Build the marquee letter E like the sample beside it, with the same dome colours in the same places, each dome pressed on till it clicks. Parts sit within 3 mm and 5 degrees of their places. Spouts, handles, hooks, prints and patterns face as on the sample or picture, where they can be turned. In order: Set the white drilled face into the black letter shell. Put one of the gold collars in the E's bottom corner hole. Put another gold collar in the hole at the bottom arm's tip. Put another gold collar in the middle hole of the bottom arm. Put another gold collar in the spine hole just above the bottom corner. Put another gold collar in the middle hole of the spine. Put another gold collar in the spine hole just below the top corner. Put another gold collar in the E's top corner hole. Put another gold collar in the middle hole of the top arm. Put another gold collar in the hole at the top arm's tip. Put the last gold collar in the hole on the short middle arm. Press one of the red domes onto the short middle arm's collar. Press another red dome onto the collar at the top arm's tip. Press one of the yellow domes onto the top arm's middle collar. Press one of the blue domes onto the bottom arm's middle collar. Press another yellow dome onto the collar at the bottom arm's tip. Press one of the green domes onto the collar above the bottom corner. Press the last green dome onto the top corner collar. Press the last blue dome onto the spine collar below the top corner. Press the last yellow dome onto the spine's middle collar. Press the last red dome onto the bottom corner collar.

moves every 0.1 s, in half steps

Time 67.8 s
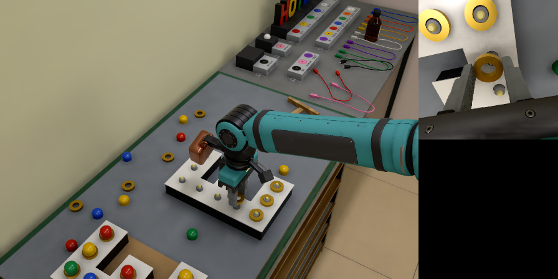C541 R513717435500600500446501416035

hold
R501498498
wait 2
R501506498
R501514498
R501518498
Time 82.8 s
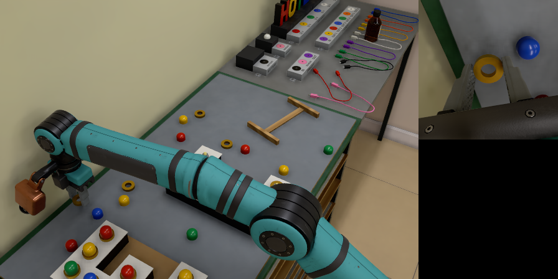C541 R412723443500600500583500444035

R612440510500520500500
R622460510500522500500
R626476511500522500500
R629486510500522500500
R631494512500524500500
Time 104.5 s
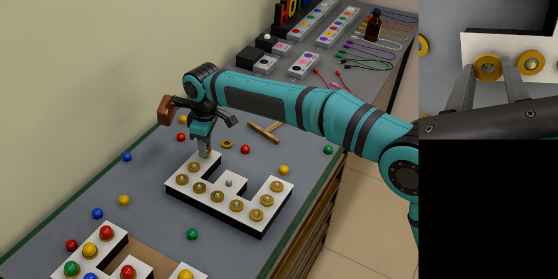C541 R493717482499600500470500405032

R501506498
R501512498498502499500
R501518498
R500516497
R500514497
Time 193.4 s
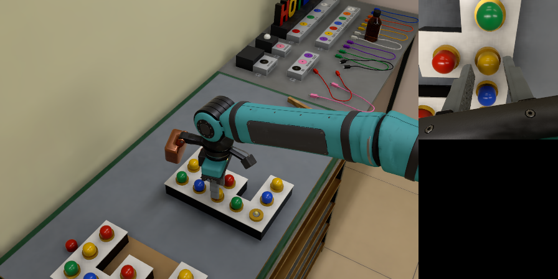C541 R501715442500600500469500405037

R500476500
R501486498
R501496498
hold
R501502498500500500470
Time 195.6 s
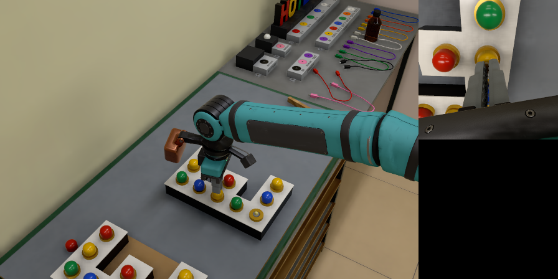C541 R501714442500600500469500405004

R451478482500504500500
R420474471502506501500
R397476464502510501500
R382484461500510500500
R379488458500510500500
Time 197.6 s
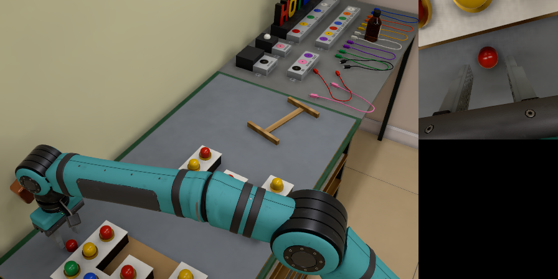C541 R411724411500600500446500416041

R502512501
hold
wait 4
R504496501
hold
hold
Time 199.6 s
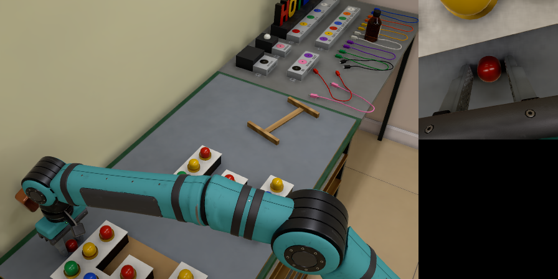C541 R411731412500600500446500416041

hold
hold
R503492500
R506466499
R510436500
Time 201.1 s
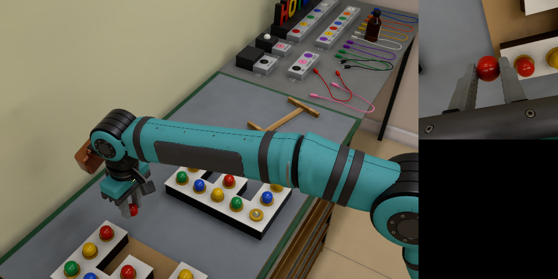C541 R454705417499600500446500416027

R639508518
R637508519
R637506516
R636506518
R637506516
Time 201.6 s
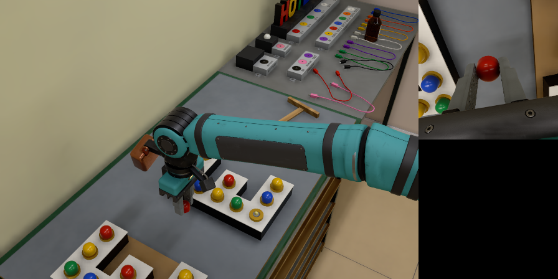C541 R484707422499600500446500416027

R637508516
R637510516
R636512518
R631518517
R625524515
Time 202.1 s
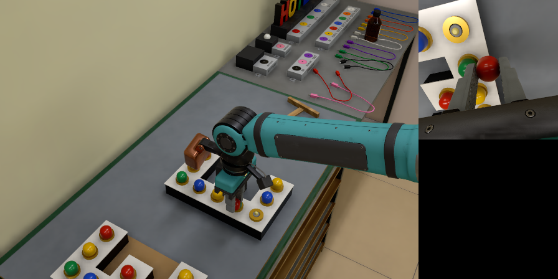C541 R514710426499600500446500416027

R599532511
R567534507
R532526504
hold
hold
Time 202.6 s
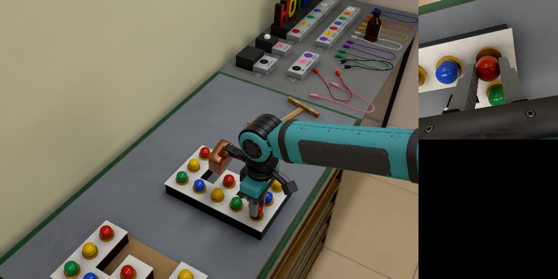C541 R525716427500600500446500416027

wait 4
R500498497
hold
hold
hold
R501504498
R501510498
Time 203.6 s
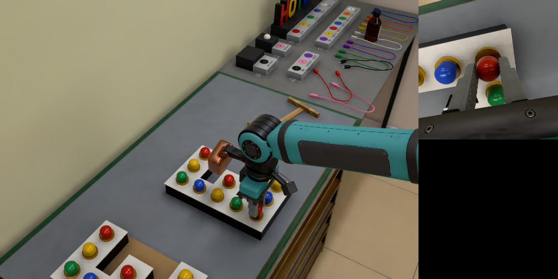C541 R525717427500600500446500416027

R501516498
R501514498
R501512498
R501512498
R501516498
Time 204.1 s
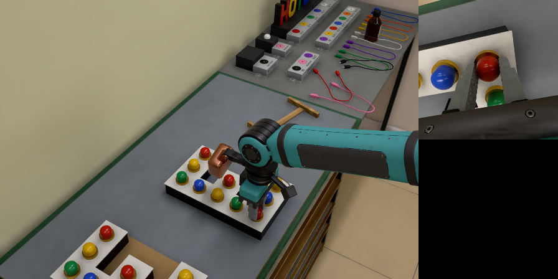C541 R525719427499600501446500416027

R501522498
hold
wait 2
R501506498
R501500498
hold
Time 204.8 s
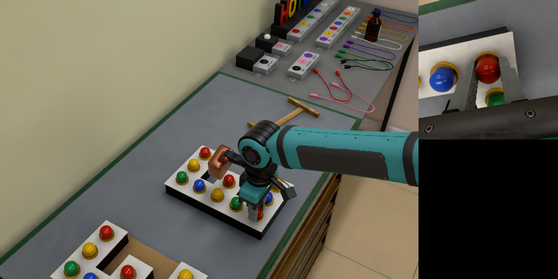C541 R525720427500600501446500416027

R501498498498500499510
hold
hold
hold
R503494500
R509472494
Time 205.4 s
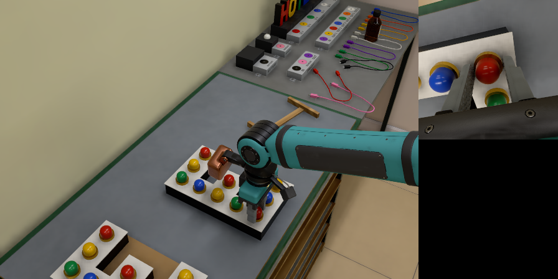C541 R525720427500600500446500416037

R518446489
R530414480
R542396474500500503540
R548390468500500500540
R548392468500500500540
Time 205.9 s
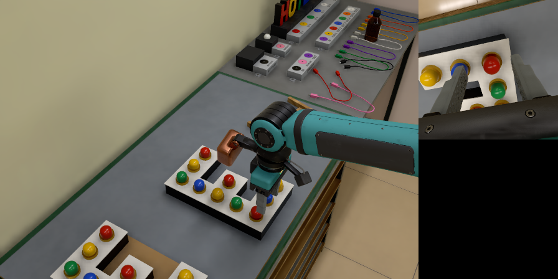C541 R532703423499600500446500416067

R540412472500500500540
R530436480500500500525
R518464489
hold
hold
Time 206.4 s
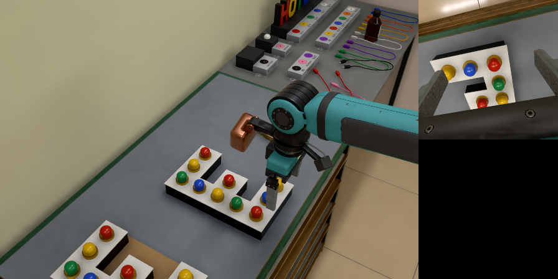C541 R538690419500600500446500416110

R501498498
hold
hold
hold
hold
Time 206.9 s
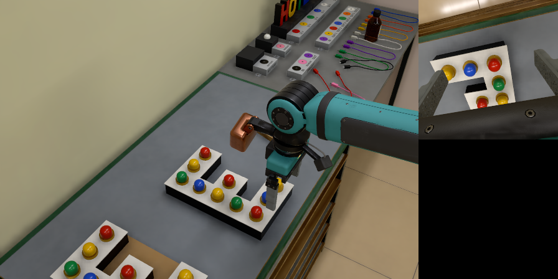C541 R538690419500600500446500416110

hold
hold
hold
hold
hold
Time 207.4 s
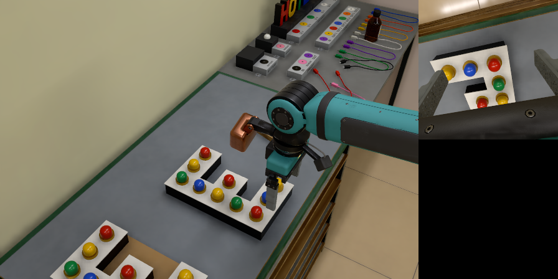C541 R538690419500600500446500416110

done
